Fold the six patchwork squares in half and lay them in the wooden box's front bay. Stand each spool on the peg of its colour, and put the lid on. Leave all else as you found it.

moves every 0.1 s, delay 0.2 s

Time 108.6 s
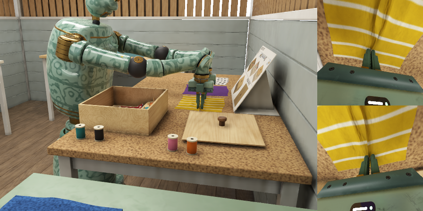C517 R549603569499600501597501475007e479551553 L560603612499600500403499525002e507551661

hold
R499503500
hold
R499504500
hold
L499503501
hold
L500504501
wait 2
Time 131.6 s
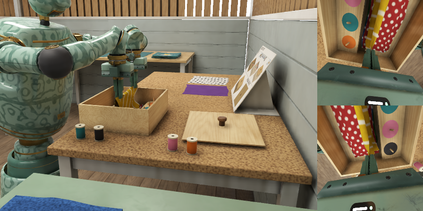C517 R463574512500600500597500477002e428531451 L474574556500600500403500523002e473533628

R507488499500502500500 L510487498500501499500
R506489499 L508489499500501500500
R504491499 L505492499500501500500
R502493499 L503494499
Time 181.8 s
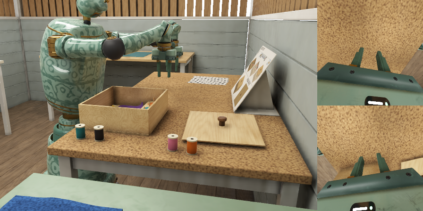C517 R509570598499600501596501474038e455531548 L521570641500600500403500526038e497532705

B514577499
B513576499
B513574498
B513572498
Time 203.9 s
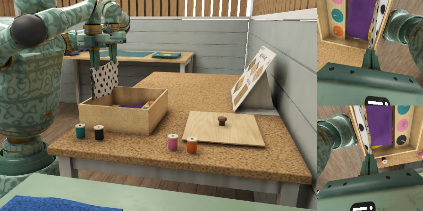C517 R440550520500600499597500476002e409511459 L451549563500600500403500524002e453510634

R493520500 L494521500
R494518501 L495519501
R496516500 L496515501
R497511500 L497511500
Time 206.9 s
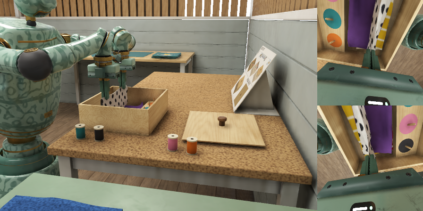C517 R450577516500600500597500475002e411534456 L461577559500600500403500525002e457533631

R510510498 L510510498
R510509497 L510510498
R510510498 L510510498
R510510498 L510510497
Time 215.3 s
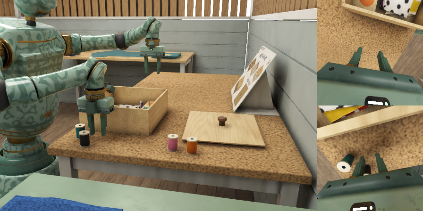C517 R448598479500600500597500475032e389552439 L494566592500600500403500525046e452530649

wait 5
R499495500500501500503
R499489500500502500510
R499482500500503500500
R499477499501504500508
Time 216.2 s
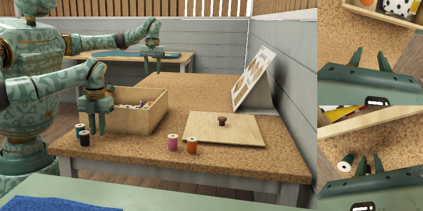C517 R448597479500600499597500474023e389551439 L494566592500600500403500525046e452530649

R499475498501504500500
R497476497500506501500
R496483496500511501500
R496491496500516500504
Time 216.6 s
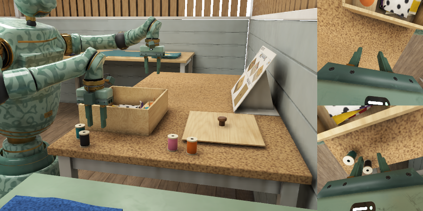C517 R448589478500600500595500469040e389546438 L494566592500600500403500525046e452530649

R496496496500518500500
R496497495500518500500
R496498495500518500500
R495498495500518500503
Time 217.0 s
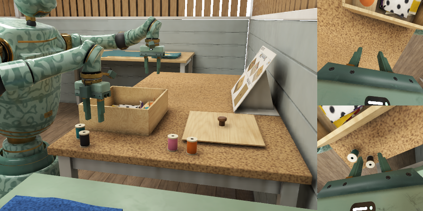C517 R446584476500600500587500451044e388541436 L494566592500600500403500525046e452530649

R494498494500518500500
R494498494500519500500
R495499495500519500500
R495499495500518500503
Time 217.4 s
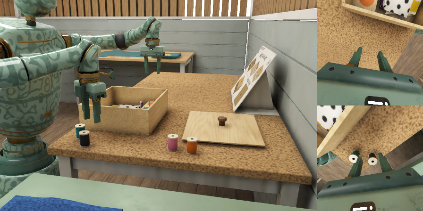C517 R444583474500600500571500430047e385539435 L494566592500600500403500525046e452530649

R495499494500518500500
R494498494500519500500
R494498494500519500500
R494498495500518500504
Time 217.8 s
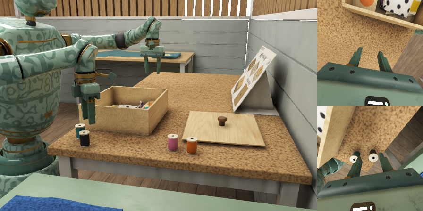C517 R442583472500600500550500413050e382537433 L494566592500600500403500525046e452530649

R495499495501518500500
R496499495501519500500
R496501496500519500500
R497502497499518500500
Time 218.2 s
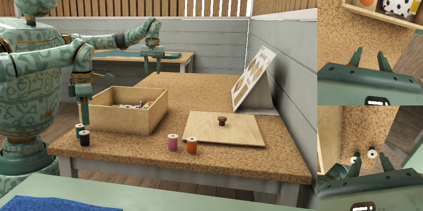C517 R440583470500600500525500403054e379535432 L494566592500600500403500525046e452530649

R498503498500518499500
R499504498500518499503
R499505499500516500500
R499504500500513500500
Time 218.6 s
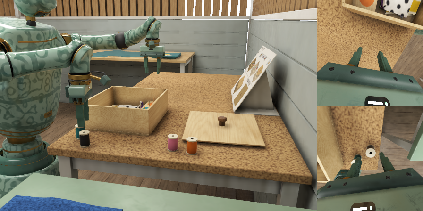C517 R439584468500600500498500400054e378534431 L494566592500600500403500525046e452530649

R499503500500510500500
R499502500500507500500
hold
hold
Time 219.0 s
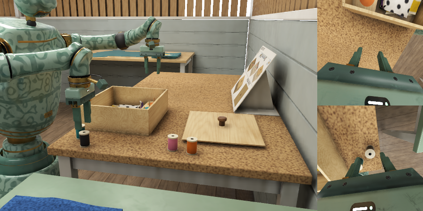C517 R439586468500600500478500402057e377534431 L494566592500600500403500525046e452530649

hold
R500502500
R499506500
R499511500e499510500
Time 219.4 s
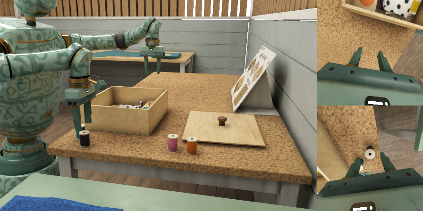C517 R439586468500600500475500403057e377534431 L494566592500600500403500525046e452530649

R499514500500500500497
R500517500
R500516500
R500514500500500499500
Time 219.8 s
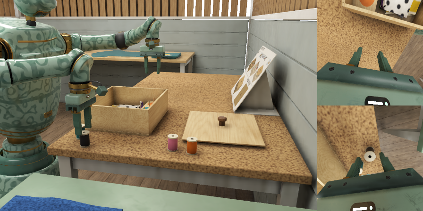C517 R439591468499600500475500403054e377537431 L494566592500600500403500525046e452530649

R499511500
R499509500
R499505500
R500502500
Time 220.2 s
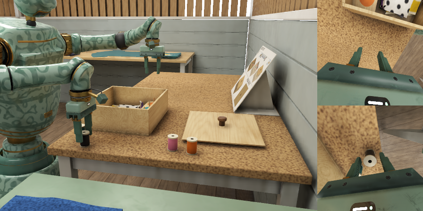C517 R439597468500600500475500403054e377540431 L494566592500600500403500525046e452530649

hold
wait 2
R499500500500500500496
hold
R499499500500500500496
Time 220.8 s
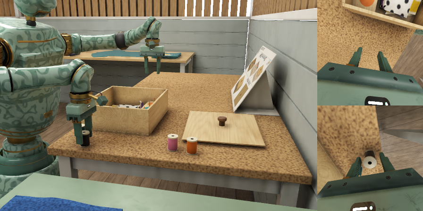C517 R439598468500600500475500403054e377541431 L494566592500600500403500525046e452530649

R500499501
hold
hold
R499500500500500500496
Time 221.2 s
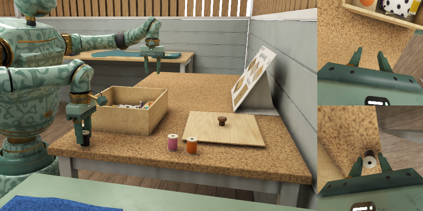C517 R439598468500600500475500403045e377541431 L494566592500600500403500525046e452530649

hold
R499499500500500500496
hold
hold
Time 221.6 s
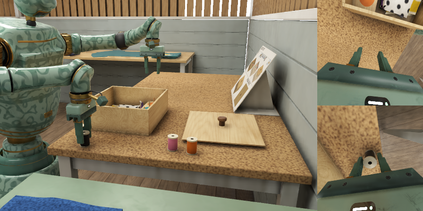C517 R439598468500600500475500403041e377541431 L494566592500600500403500525046e452530649

R500500500500500500496
hold
R500500500500500500496
R499499500
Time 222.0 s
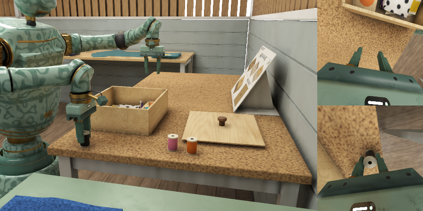C517 R439598468500600500475500403034e377541431 L494566592500600500403500525046e452530649

R499499500500500500496
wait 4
R500493500
R500486500
R499478500
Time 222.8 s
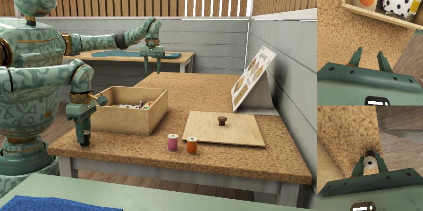C517 R439598468500600500475500403033e377541431 L494566592500600500403500525046e452530649

R499471500
R499468500
R499468500
R499468500
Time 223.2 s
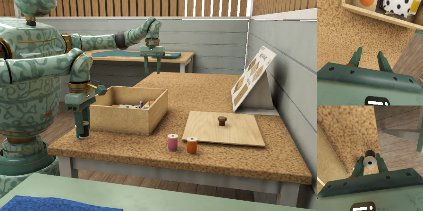C517 R439588468500600500475500403033e377537431 L494566592500600500403500525046e452530649

R501468501500501500500
R504469505
R509473509
R516482514
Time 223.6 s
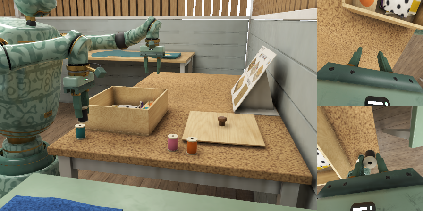C517 R439575468500600500474500403033e377530431 L493566592500600500403500525046e452530649

R521491519
R523496521
R524498521
R524499521
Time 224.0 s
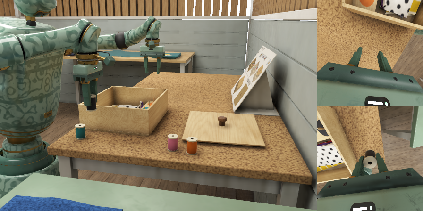C517 R446568474500600500475500403033e385525435 L494566592500600500403500525046e452530649

R523500521
R523500522
R523499522
R524499522
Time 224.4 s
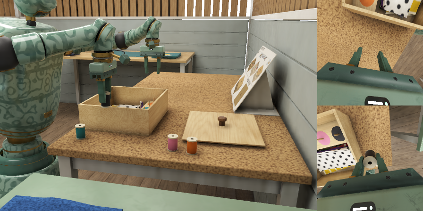C517 R457568483500600500474500403033e396524442 L494566592500600500403500525046e452530649

R524499521
R523499521
R523499521
R523499521
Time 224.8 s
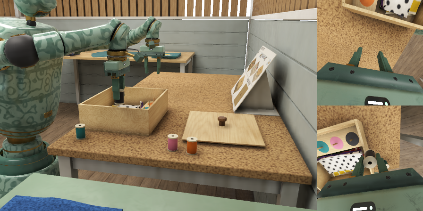C517 R467568491499600500474500403033e406524451 L494566592500600500403500525046e452530649

R523501521
R521505519
R518511516
R511516510
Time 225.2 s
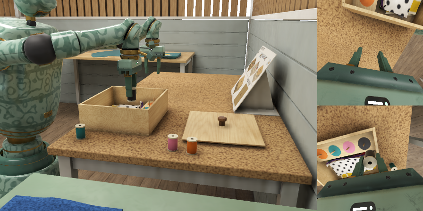C517 R477569500499600501474500403033e415523462 L494566592500600500403500525046e452530649

R504519503
R500516500
R499511500e500511498
R499505500
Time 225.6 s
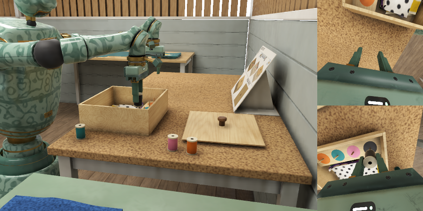C517 R481576503500600500474500403033e418527468 L494566592500600500403500525046e452530649

hold
hold
hold
hold
hold
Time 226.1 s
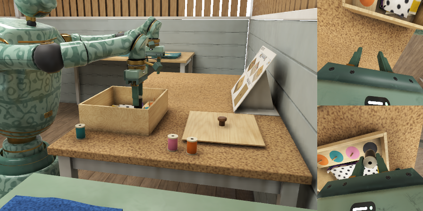C517 R481578503500600501474501403033e418530468 L494566592500600500403500525046e452530649

R500501499499499500500
R501501499
R501502499
R500503500
R499504500
R499505500
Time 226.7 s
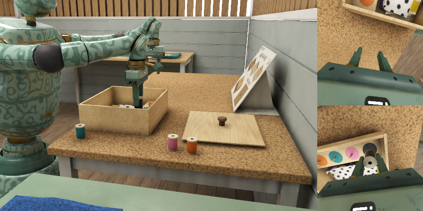C517 R481578503500600500475500403033e419530468 L494566592500600500403500525046e452530649

R499505500
R500505500
R500505500
R499505501
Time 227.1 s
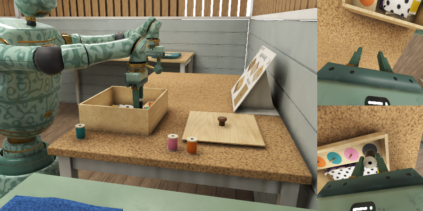C517 R481581503500600500475500403033e419532468 L494566592500600500403500525046e452530649

R499505501
R499505500
R500505500
R500505500
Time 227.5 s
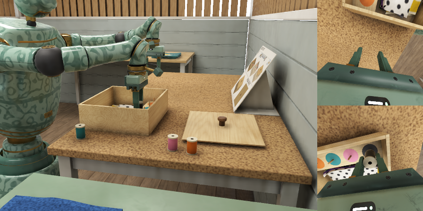C517 R481583503500600500475500403033e419533468 L494566592500600500403500525046e452530649

R499505500
R499505500
R499505500
R499506500
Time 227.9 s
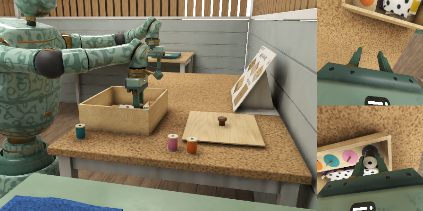C517 R482585503500600500475500403033e419535468 L494566592500600500403500525046e452530649

R499505500
R500503500
R500502500
hold
